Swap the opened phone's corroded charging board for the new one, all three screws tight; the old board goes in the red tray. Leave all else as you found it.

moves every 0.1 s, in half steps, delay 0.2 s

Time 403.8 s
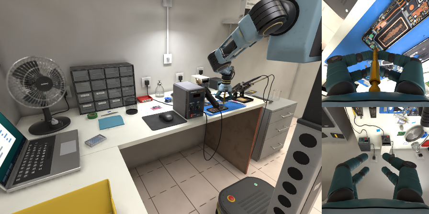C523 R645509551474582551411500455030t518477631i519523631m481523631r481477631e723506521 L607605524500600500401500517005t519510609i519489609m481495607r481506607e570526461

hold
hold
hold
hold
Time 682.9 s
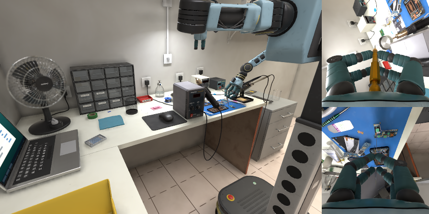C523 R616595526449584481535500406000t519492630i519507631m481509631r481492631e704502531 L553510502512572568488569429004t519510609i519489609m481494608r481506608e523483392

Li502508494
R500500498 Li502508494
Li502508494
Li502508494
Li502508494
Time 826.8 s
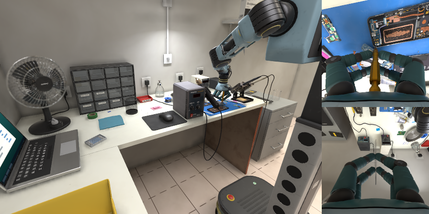C523 R644510553473582551411500453000t519493630i519506630m481509630r481493631e735471520 L606605530500600500402500480007t519512609i519488609m481493609r481507609e573521467

L523502486502650500500i500509494
L521502483502652500500m500506496r500494496
L517502479500652500500
L512502475500652500500
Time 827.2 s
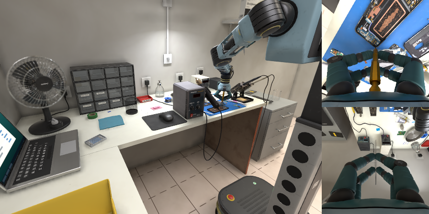C523 R644510553473582551411500453000t519493630i519506630m481509630r481493631e735471520 L609605530500600500410500544004t519510608i519490609m481494607r481506607e574520468

L506502474500652500500
L502502472500652500500
L496502470500652500500
L492502470500652500500
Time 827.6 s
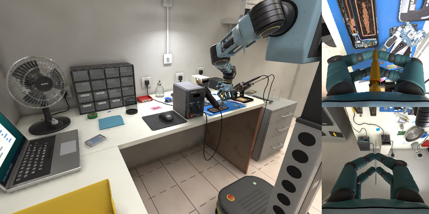C523 R644510553473582551412500453000t519493630i519506630m481509630r481493631e735471520 L612605526500600500482500598004t519510608i519490609m481494607r481506607e572518468

L486502473500652500500
L482502477500654498500
L477502481498652498500
L475502486498652500500
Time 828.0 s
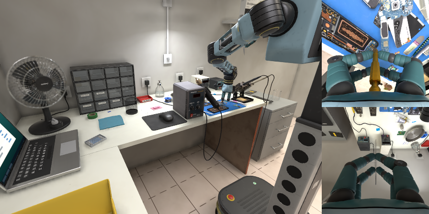C523 R644510553473582551412500453000t519493630i519506630m481509630r481493631e735471520 L610605522499600501560500580004t519510608i519490609m481494607r481506607e567516468

L473502492500652500500
L474502496500652500500
L472502502500652500500
L472502506498652500500
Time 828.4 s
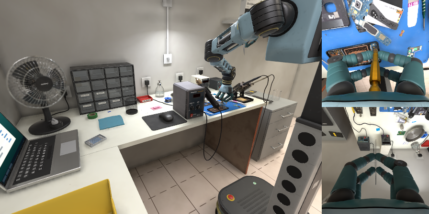C523 R644510553473582551412500453000t519493630i519506630m481509630r481493631e735471520 L607605520500600500600500510004t519510608i519490609m481494607r481506607e564514468

L477502512498652500500
L479502515500652500500
L485502519500654500500
L489502521500652500500
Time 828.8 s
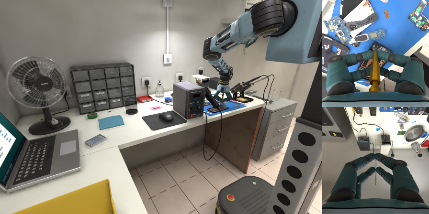C523 R644510553473582551411500453000t519493630i519506630m481509630r481493631e735471520 L603605522500600500575500433004t519510608i519490609m481494607r481506607e563512469

L495502522500652500500
L499502522500644500500
L501502516500608500500
hold
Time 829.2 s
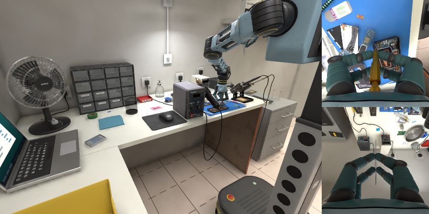C523 R644510553473582551411500453000t519493630i519506630m481509630r481493631e735471520 L602605525500600500512500401004t519510608i519490609m481494607r481506607e565511470

hold
hold
hold
hold
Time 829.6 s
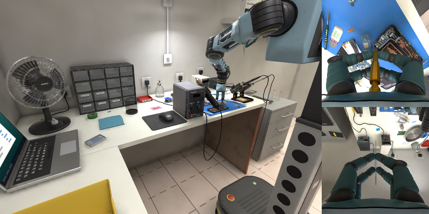C523 R644510553473582551411500453000t519493630i519506630m481509630r481493631e735471520 L602605527501600500466500406004t519510608i519490609m481494607r481506607e567512470

L500498498
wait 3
L498502496t500497498i500505496m500504497r500496497
L498502496502498500500t500499500i500501500m500501500r500499500
Lt500502500i500498500m500498500r500502500
L498502494500488500500t500504500i500496500m500495500r500505500
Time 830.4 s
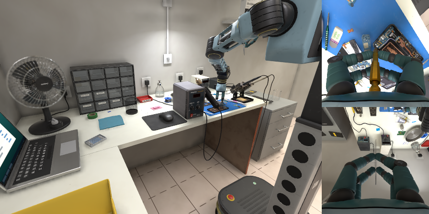C523 R644510553473582551411500453000t519493630i519506630m481509630r481493631e735471520 L602605527501600500465500406005t519511609i519490609m481494607r481506607e567511470

L497504488500452500500
L497504480500408500500
L498502474500372502500t500501500m500496501r500504501
L502502472500356502500m500496501
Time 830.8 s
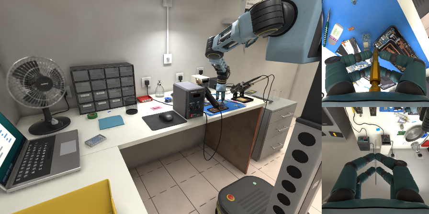C523 R644510553473582551412500453000t519493630i519506630m481509630r481493631e735471520 L602605526501600500485500401012t519515609i519486609m481490608r481510608e566511470

L506502474498350500500r500503501
L510502475500348500500m500498501r500502501
L517502479500346500500
L519502481500346500500
